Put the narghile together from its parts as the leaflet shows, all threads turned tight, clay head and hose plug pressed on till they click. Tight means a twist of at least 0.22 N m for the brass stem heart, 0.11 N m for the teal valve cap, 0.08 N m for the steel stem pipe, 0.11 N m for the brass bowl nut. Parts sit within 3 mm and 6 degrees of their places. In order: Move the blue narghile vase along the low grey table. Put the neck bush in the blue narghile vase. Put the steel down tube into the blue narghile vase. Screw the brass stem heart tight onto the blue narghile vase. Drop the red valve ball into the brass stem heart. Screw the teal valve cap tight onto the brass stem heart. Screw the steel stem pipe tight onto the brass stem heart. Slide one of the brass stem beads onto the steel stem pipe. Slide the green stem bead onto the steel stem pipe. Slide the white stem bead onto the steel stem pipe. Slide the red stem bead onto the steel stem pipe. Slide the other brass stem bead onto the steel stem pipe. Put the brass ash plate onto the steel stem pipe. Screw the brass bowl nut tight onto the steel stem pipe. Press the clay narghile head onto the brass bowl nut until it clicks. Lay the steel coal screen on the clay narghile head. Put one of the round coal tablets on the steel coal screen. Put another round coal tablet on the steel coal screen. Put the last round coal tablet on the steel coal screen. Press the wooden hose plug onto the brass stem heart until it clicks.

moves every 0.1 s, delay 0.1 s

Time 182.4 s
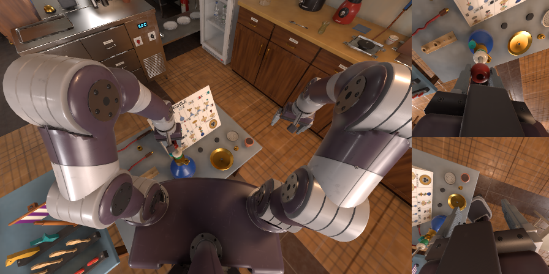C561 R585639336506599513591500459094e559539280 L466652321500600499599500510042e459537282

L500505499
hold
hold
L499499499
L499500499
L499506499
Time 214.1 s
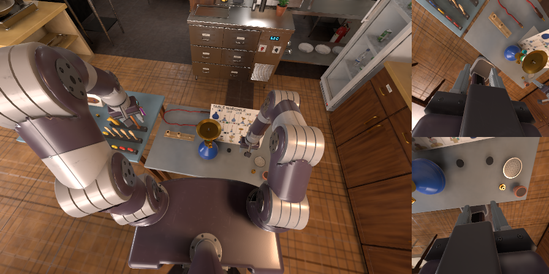C561 R563720343499600500599501486046e560596326 L426637342496599513594500534045e447536284

R525548487501497500500
R525548487501497500500
R525547487501497499500
R525547486501497499500
R522542487501497499500
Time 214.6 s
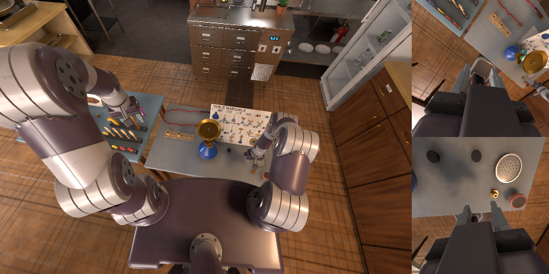C561 R577747336499600500600501492046e572621324 L426637342496599513594500534045e447536284

R518534489501497500500
R512524492
R508514495501499499500
R504506497
hold
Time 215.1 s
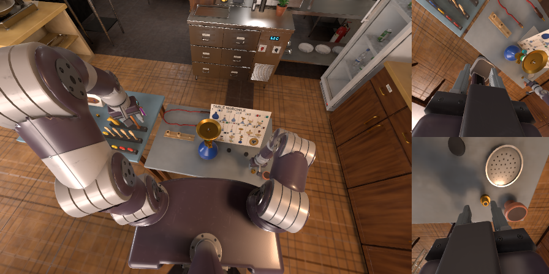C561 R585764332499600500600501496046e578639318 L426637342496599513594500534045e447536284

hold
hold
hold
R499500499
R498500500
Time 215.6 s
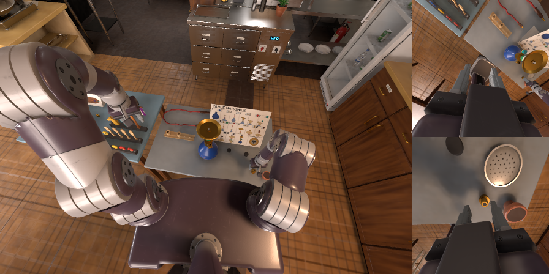C561 R586764332500600500600500496046e578639318 L426637342496599513594500534045e447536284

hold
hold
hold
R505507495
R510515492
R507520494
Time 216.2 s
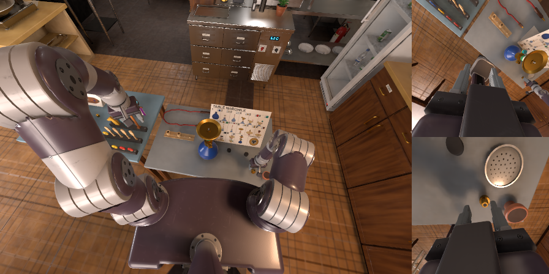C561 R586765331500600500600500496046e579641317 L426637342496599513594500534045e447536284

R503523498
R500523498
R500518499500500500460
R500510500500500499460
R499503499501500499460
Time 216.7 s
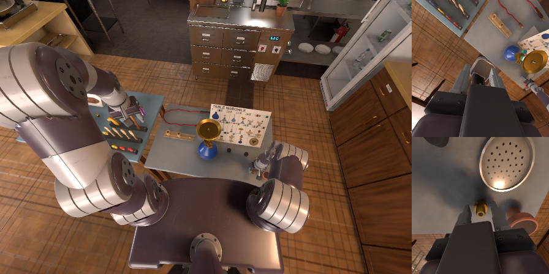C561 R588778330499600500600501496029e577655311 L426637342496599513594500534045e447536284

R499500499501500500490
R500498499500500500490
R500489500500500500490
R498477501500498500500
R490464504500489500500
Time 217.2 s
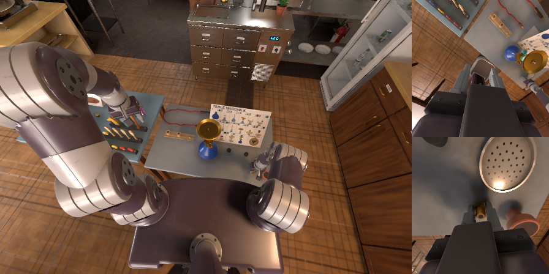C561 R588776330500600500600500496028e578653312 L426637342496599513594500534045e447536284

R482456507500478500500
R476452510499469500500
R472454512499465500500e480455515 Le500501500
R470454513499463501500e477455512 Le500502500
R470453513499462501500
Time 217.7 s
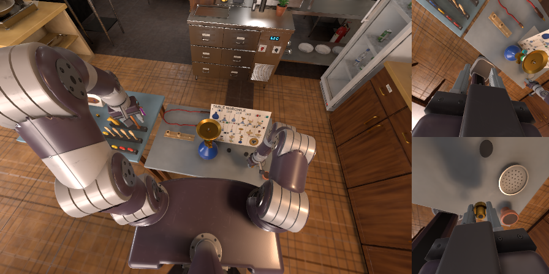C561 R578754335501600501593499538028e573629322 L426637342496599513594500534045e447536284

R470453513499462500500
R470453513500462500500
R470454513500462501500
R470453513499462501500
R470453513499462500500
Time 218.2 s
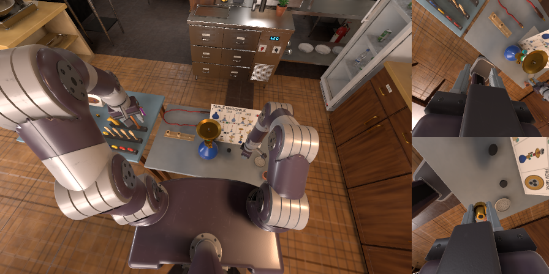C561 R562729342500600501545499589028e559604326 L426637342496599513594500534045e447536284

R470454512499462500500
R470453513499462500500
R470454513500461501500
R468455514500458501500
R466456515499456500500
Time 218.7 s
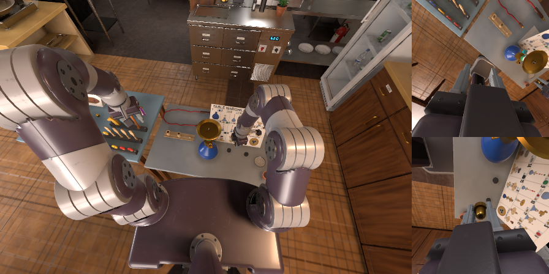C561 R547704350500600501476499597028e547583323 L426637342496599513594500534045e447536284

R465461515499454500500
R464466516500453501500
R461471517500457501500
R457476519500461501500
R456487519500464501500
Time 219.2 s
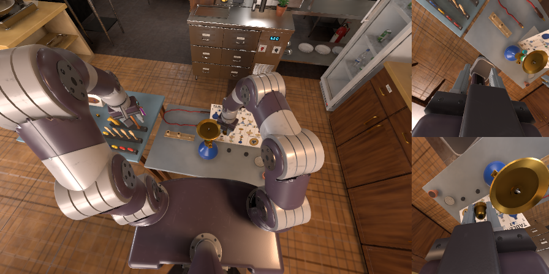C561 R527685359500600500411500546027e535572318 L426637342496599513594500534045e447536284

R458496518500467501500
R467502514500475501500
R479504509501484501500
R490502504501491501500
hold
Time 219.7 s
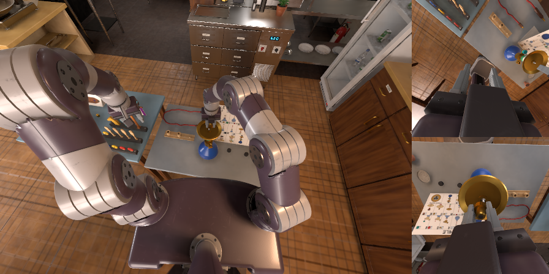C561 R508683368500600500400500496027e526578321 L426637342496599513594500534045e448536283

hold
hold
hold
R500499499
R500504500
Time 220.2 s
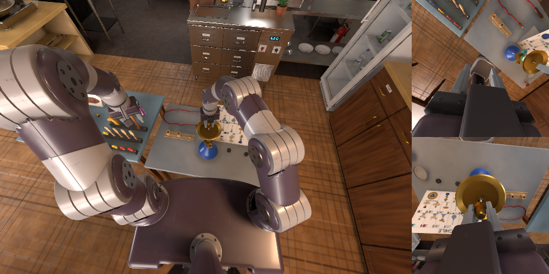C561 R507683368499600500400500493027e525578321 L426637342496599513594500534045e447536284

R501513502
R501519504
R501518504
R501512502
R501504500
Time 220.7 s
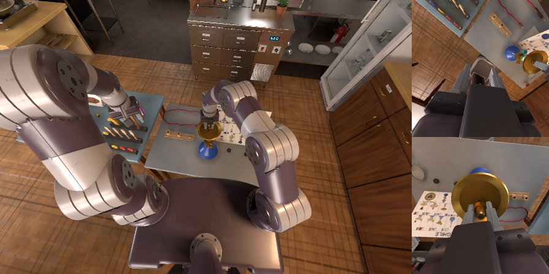C561 R507690370500600500400500493027e524585324 L426637342496599513594500534045e448536283

hold
hold
hold
hold
R502499499
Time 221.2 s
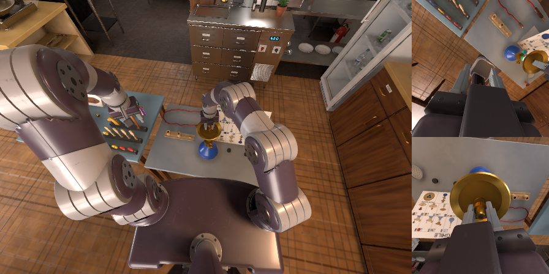C561 R507692370500600500400500493027e524586324 L426637342496599513594500534045e448536284

hold
hold
hold
R500501498
R500503498
R501505499
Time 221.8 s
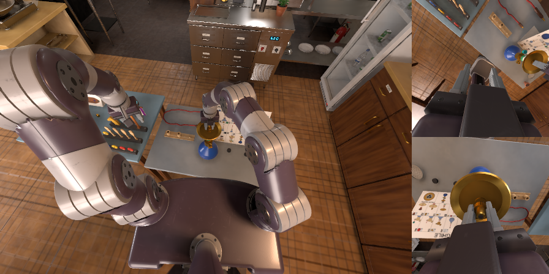C561 R508692370500600500400500493027e524586324 L426637342496599513594500534045e448536283

R501505499
R501503498
hold
hold
R501501499
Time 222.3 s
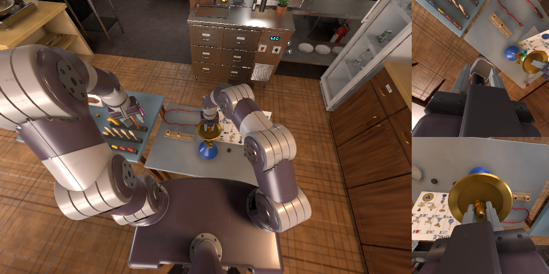C561 R507694370500600500400500493027e524587324 L426637342496599513594500534045e448536283

R501503499500504500500
R501502498500523500500
R501501498500543500500
R501501498500553500500
R501501498500555500500
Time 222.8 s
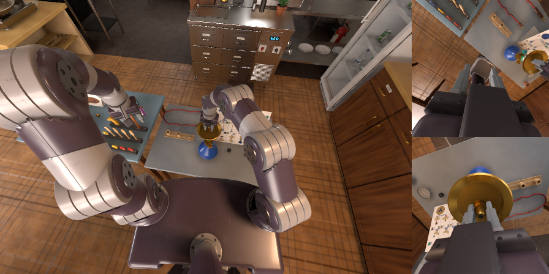C561 R507695370500600500407500536027e524588325 L426637342496599513594500534045e448536284

R501501498500554500500
R501501498500555500500
R502501498500556500500
R502501498500554500500
R502501498500555500500
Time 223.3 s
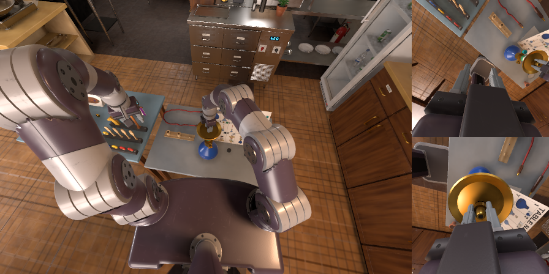C561 R507695370500600501483499599027e524588325 L426637342496599513594500534045e448536283

R502501498500555500500
R502501498500556500500
R502501498500555500500
R502501498500555500500
R502501498500555500500
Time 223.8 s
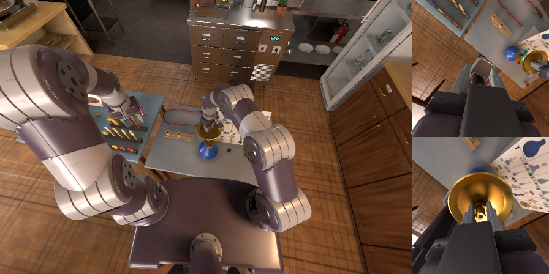C561 R507695370500600501576500565027e524588325 L426637342496599513594500534045e448536283

R502501498500556500500
R502501497500555500500
R502501497500555500500
R502501497499555500500
R502501497499555500500
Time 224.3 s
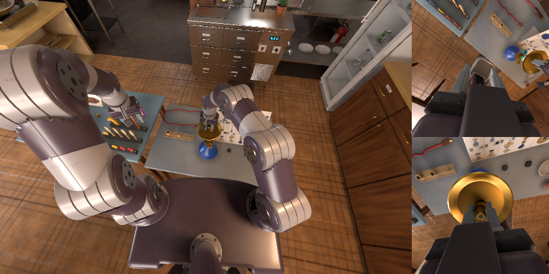C561 R507695370500600500591500459027e524588325 L426637342496599513594500534045e448536283

R502501497500555500500
R501501497500555500500
R501501497500555500500
R501501497500554500500
R501501497500555500500
